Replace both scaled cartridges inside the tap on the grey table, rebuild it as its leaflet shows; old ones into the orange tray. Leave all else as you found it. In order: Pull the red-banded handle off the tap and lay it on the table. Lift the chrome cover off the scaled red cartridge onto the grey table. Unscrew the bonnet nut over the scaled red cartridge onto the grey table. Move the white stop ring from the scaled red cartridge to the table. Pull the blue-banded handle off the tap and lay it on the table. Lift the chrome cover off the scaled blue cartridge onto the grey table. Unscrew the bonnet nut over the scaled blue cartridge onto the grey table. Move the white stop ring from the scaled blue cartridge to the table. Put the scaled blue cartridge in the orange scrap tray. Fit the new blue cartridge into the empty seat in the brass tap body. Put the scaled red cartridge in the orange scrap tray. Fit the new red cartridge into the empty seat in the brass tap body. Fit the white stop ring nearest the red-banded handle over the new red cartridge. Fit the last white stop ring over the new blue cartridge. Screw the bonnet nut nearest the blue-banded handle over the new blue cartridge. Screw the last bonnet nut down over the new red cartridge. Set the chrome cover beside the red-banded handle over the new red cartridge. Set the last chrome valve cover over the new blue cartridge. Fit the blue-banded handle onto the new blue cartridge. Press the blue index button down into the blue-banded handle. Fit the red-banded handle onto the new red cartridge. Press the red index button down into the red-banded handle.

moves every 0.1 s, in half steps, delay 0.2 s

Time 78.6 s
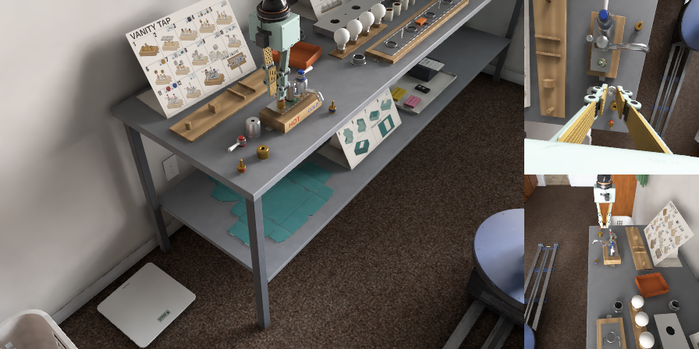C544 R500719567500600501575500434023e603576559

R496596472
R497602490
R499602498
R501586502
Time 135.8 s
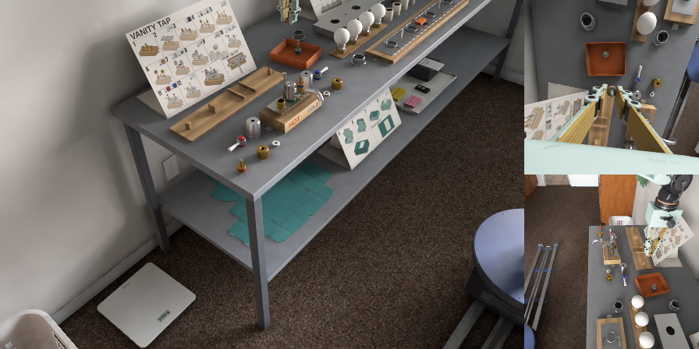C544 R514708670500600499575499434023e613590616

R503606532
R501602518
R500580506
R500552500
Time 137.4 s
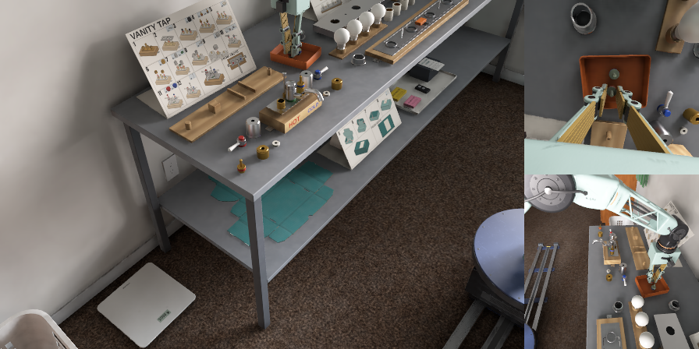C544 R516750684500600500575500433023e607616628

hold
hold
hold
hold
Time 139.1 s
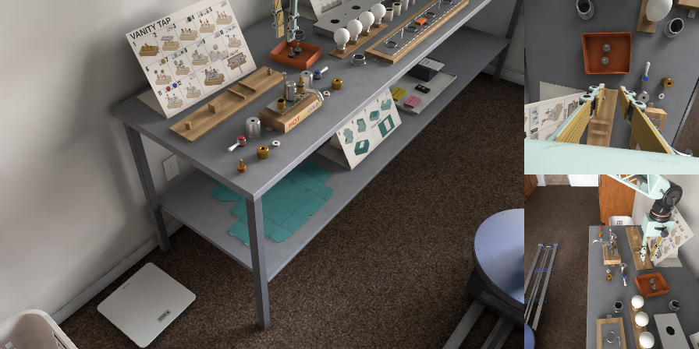C544 R510722662500600501575501433038e609595613

R469500394
R471502394
R468500393
R468498393
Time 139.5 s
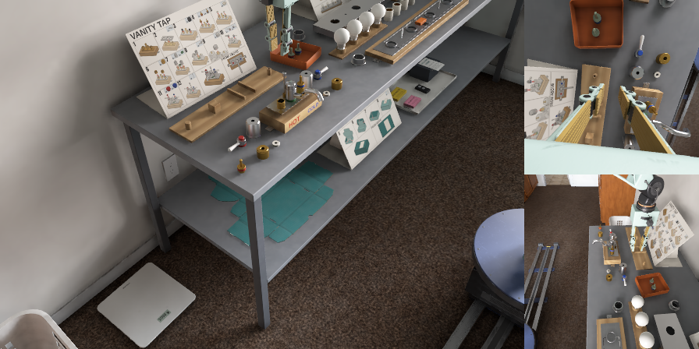C544 R503722640500600501575501433038e605591600

R468500393
R471500394
R469500394
R469500394
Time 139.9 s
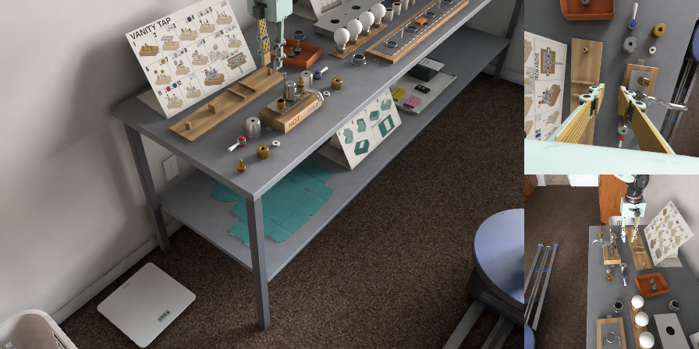C544 R497722617500600501575500433038e601590587

R468500393
R470500392
R469500394
R469500394
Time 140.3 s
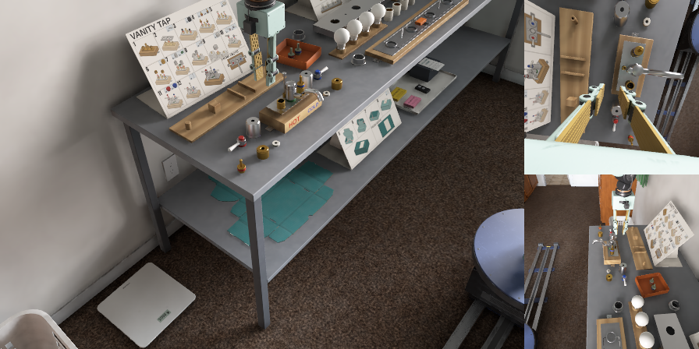C544 R491722594500600501575500433038e597590575

R468502393
R468500393
R469500394
R469500394
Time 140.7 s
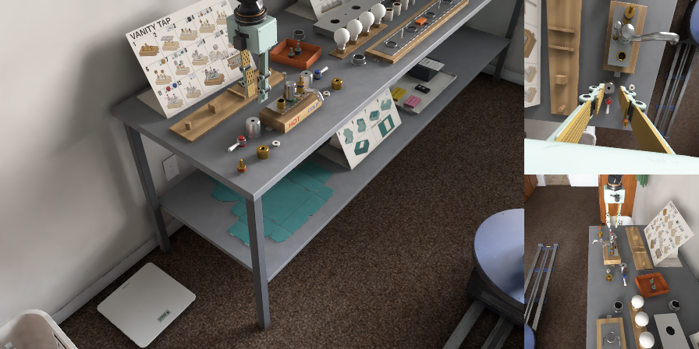C544 R484722572500600501575500433038e594593562

R468502393
R469504394
R469508394
R471522400
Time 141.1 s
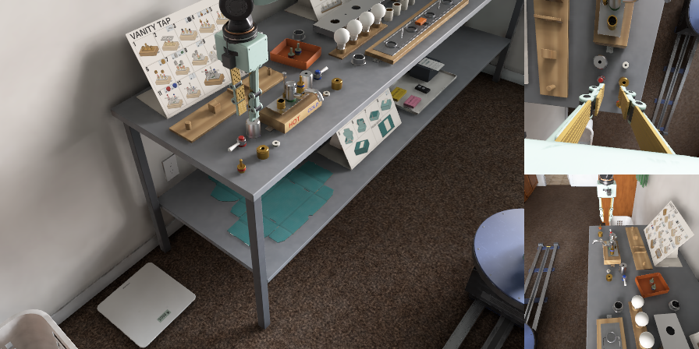C544 R478722550501600501575500433038e590599549

R477550421
R484572446
R490568474
R495548491
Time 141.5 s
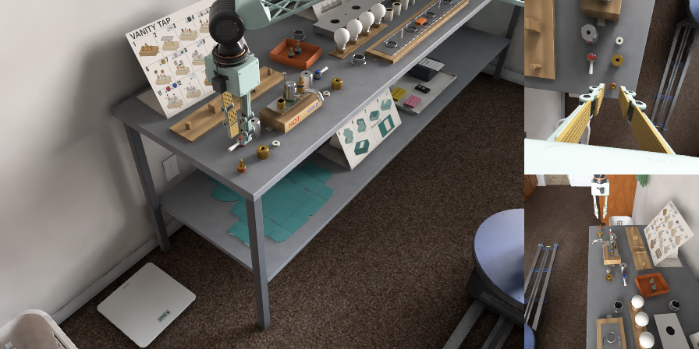C544 R473728531501600501575500433038e586610537

R500522500
hold
hold
hold
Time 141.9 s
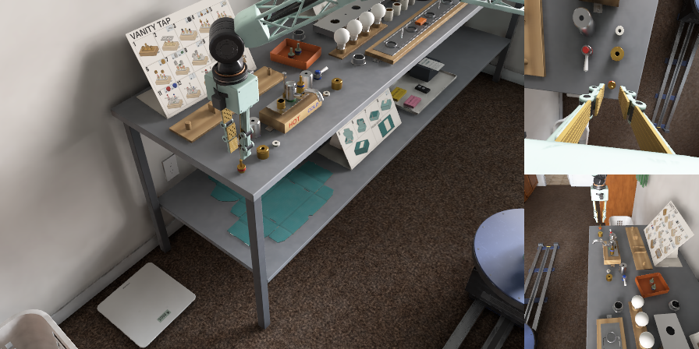C544 R472738528501600500575500433038e583617535

hold
R501518502
R501540502
R500562500
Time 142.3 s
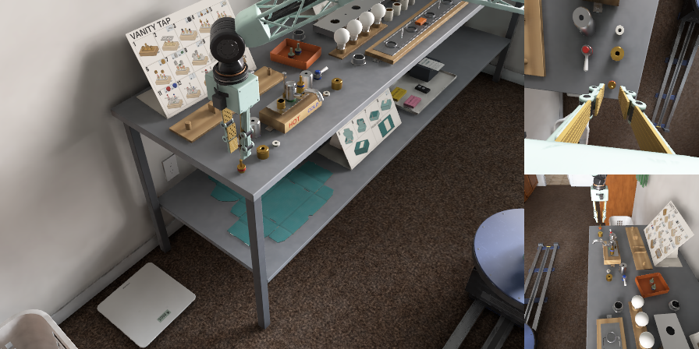C544 R472737529500600500575500433038e584616536

R500564500
R500552500
R500536500
R500514500
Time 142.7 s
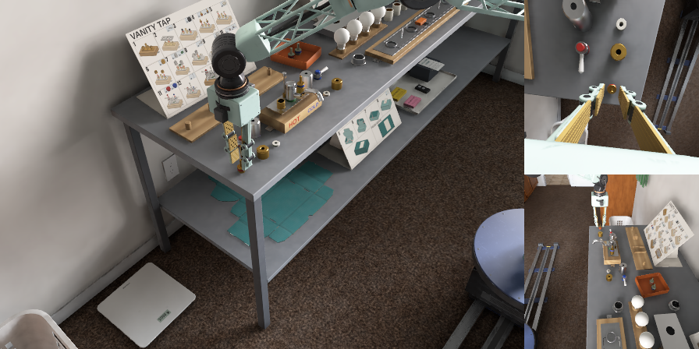C544 R472750529501600500575499433038e582622536

hold
R500500500
R500500500500500500480
hold
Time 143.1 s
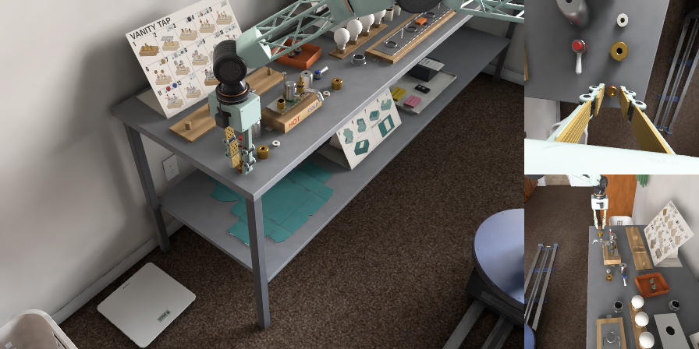C544 R472753529500600500575500433038e581624536

hold
hold
hold
hold
hold
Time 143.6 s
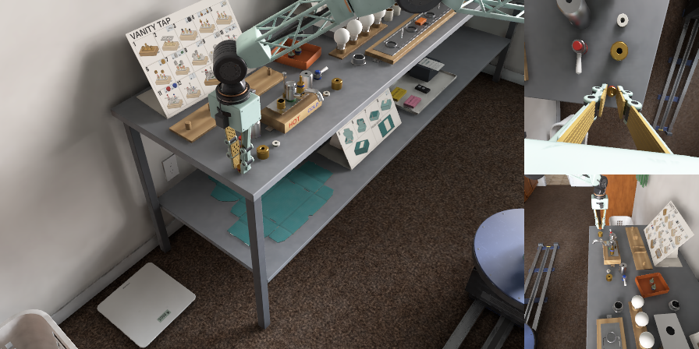C544 R472753529500600500575500433024e581624536

R500500500500500500493
R500500500500500500504
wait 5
R500478500
R500454500
R500422500
R501406502
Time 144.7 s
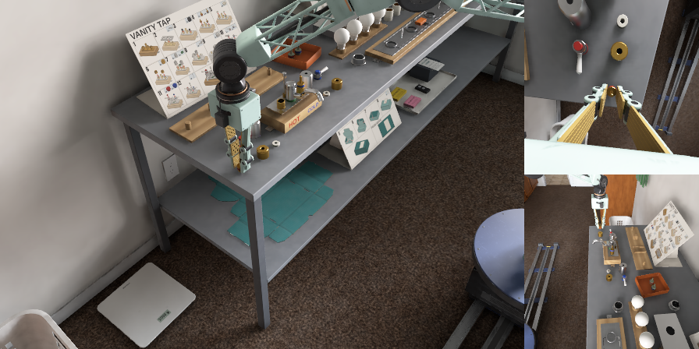C544 R472750529500600500575500433023e581623536

R507396508
R513396521
R523412543
R534430565
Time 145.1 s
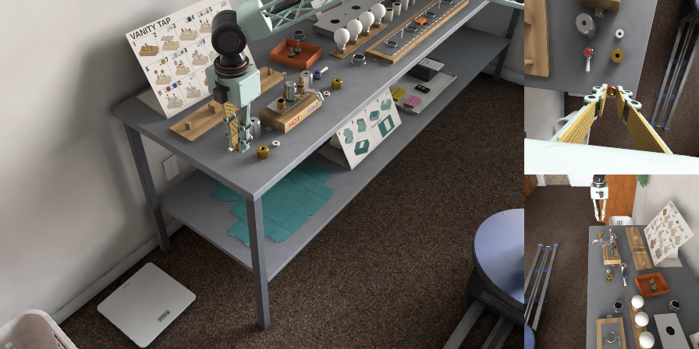C544 R473730530499600500575501433023e585612536

R543456583
R550478594
R551494595
R551498595
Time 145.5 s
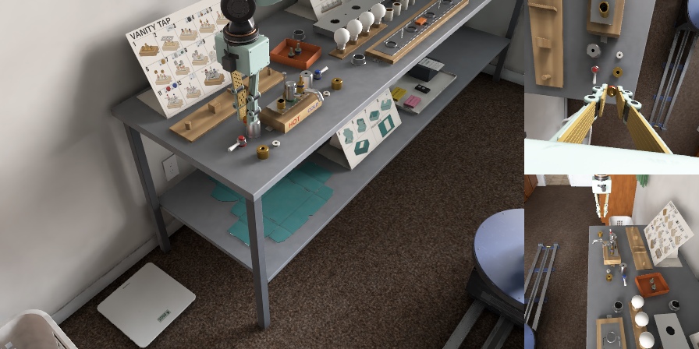C544 R480718544499600500575500433023e591596544

R551500595
R551500595
R551498595
R551498595
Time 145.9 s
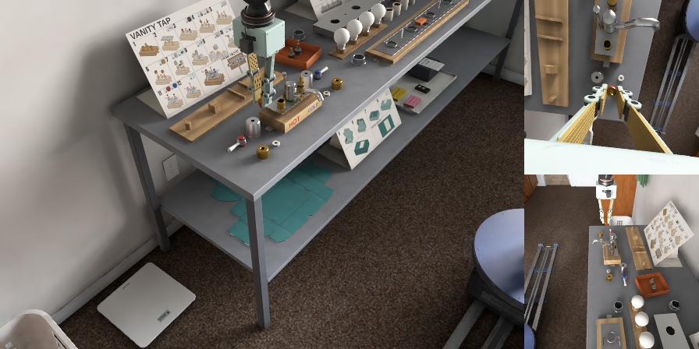C544 R491718564499600499575500433023e598585555

R547506590
R543516581
R528540552
R513560523
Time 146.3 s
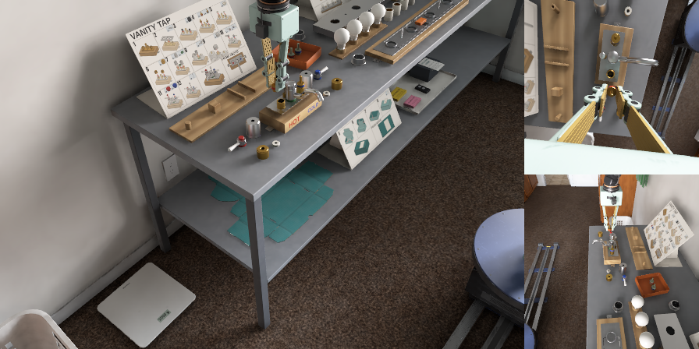C544 R501718584499600499575500433023e603578566

R502562506
R500544500
R499518498
hold
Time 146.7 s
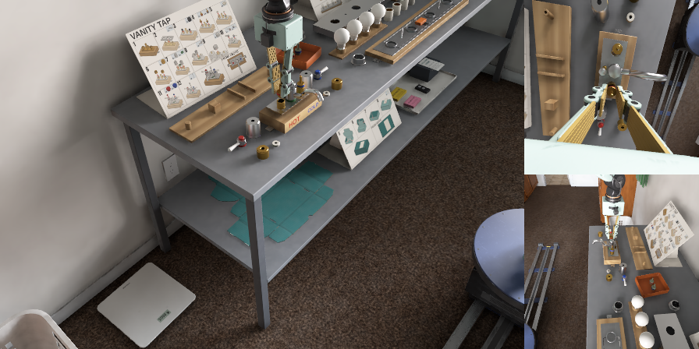C544 R504730589501600500575499433023e602581571

hold
hold
R500502500
R500504500
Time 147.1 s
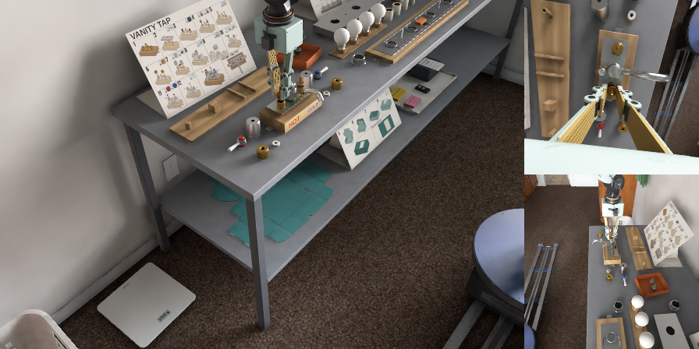C544 R504731589500600500575500433023e601582571

R500508500
R500508500
R500510500
R500510500
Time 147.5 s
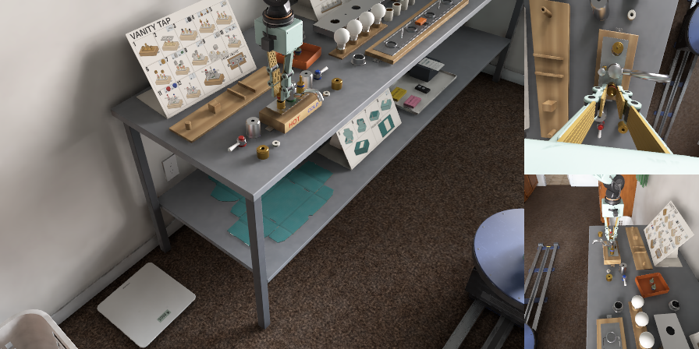C544 R504732589500600500575500433023e601583571

R500510500
R500508500
R500506500500500500515
hold
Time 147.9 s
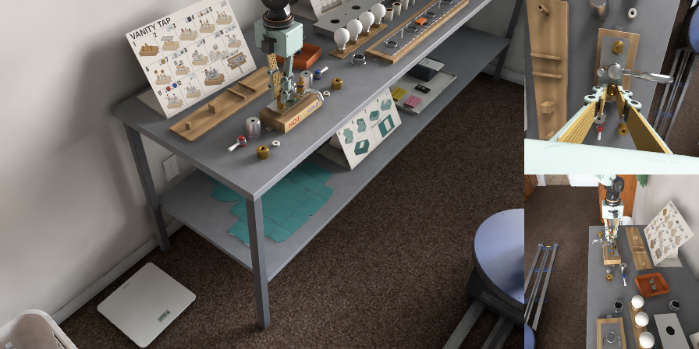C544 R504734589500600500575500433023e600584571

hold
hold
hold
hold
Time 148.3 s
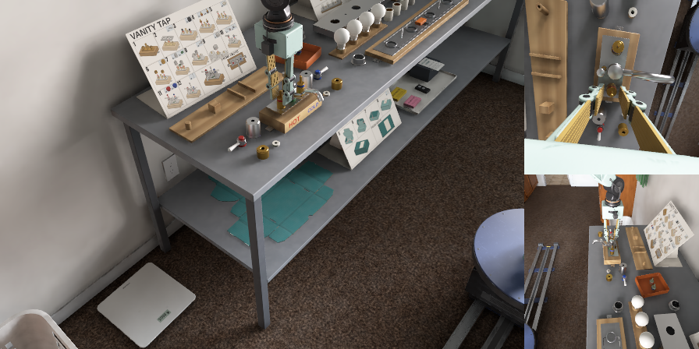C544 R504735589500600500575500433039e600585571

R500478500
R500454500
R499428496
R498426486500500500500
R490444453
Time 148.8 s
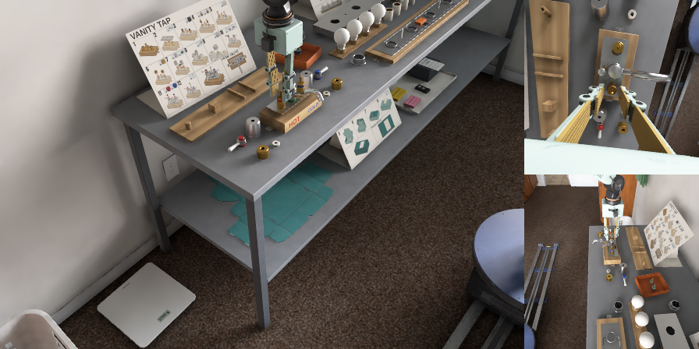C544 R504728589500600500575500433039e603580571

R486472419
R480508397
R482528397
R485558413
